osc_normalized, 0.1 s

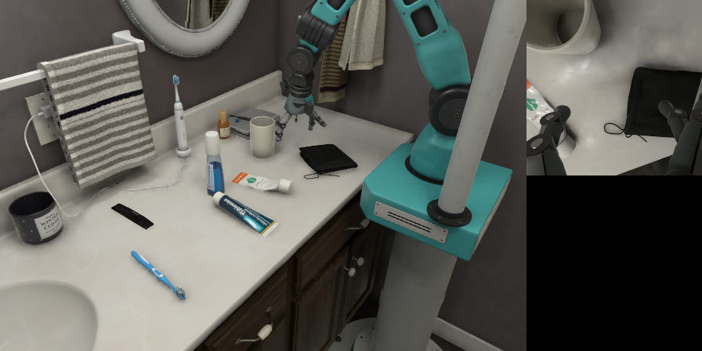R 395 88 103, 13 -9 -99, -35 -94 4, 93, tips 0 -55 122, 19 85 110, 0 53 123, -19 85 110. Camera -186 969 635, 52 -66 -54, -78 -62 0

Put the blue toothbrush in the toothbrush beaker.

[-0.029, 0.057, 0.024, -0.033, -0.003, 0.163, -0.42, 0.000, 0.008, 0.002, 0.000, 0.000, 0.000, 0.000, -0.023, -0.009, 0.000, 0.000, 0.000]
